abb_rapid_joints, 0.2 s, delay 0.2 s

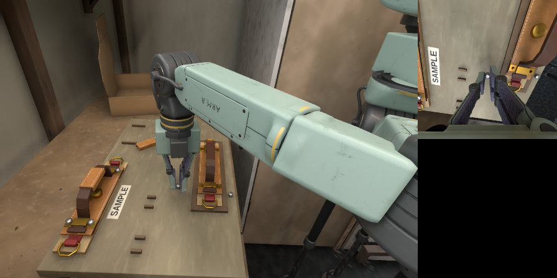R joints -52 104 83 115 75 90 26, 658 -53 72, 0 0 -100, -100 0 0, 9. Torso joints 618. Base. Camera 684 340 436, -19 -82 -53, -98 19 6
MoveAbsJ [-52.2,103.6,83.0,115.0,74.9,90.5,26.0], vmax, fine, tool0;
g_MoveTo 8.8;
Set_torso [618.3];
Set_base [0.0,0.0,0.0];

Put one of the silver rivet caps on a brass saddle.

MoveAbsJ [-57.7,107.1,73.0,124.5,66.3,93.6,17.4], vmax, fine, tool0;
g_MoveTo 0.5;
